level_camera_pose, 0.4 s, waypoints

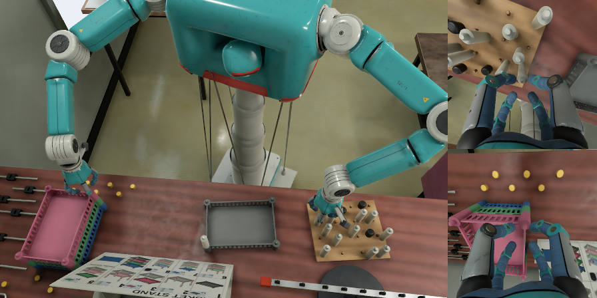R -511 992 495, -8 99 -9, 62 -2 -78, 35, tips 0 -24 123, 24 0 123, 0 24 123, -24 0 123. L 258 1047 414, -1 100 0, -44 0 -90, 31, tips 0 22 123, 23 0 123, 0 -22 123, -22 0 123. Base. Camera 1168, -5 85 53, 100 6 0
R372748374492599491562498422035t500500500i500500500m500500500r500500500 L564762353499600500456500410031t500500500i500500500m500500500r500500500 B500500500

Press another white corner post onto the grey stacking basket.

L564765353500600500457500410031 B499500500
